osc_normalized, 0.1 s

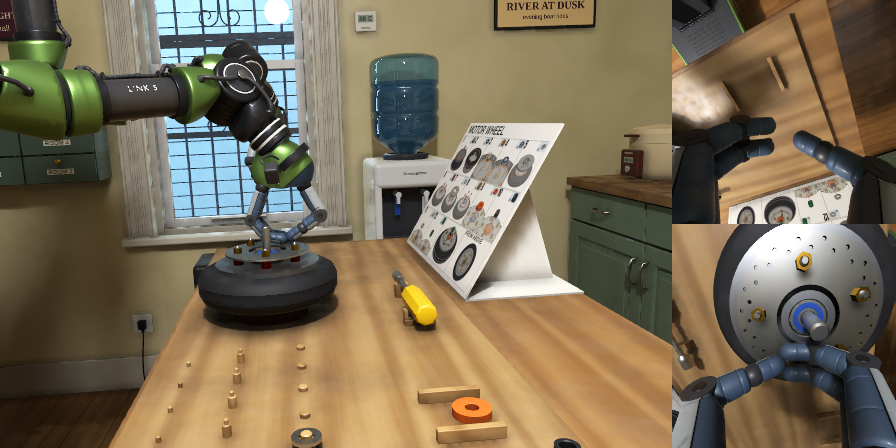R 473 23 105, -1 0 -100, -100 9 1, 0, tips 0 -8 128, 12 6 129, -12 6 129. L 444 360 168, 0 0 -100, 49 87 0, 16, tips 0 17 129, 12 -16 131, -12 -16 131. Base. Camera 486 -800 284, 7 98 -18, 100 -8 -4

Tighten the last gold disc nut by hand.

[0.002, -0.004, 0.001, 0.004, -0.003, -0.341, 1.00, 0.000, 0.000, 0.000, 0.000, 0.000, 0.000, 0.000, 0.000, 0.000, 0.000, 0.000, 0.000, 0.000, 0.000, 0.000, 0.74, 0.000, 0.000, 0.000, 0.000, 0.000, 0.000, 0.000, 0.000, 0.000, 0.000, 0.000, 0.000]
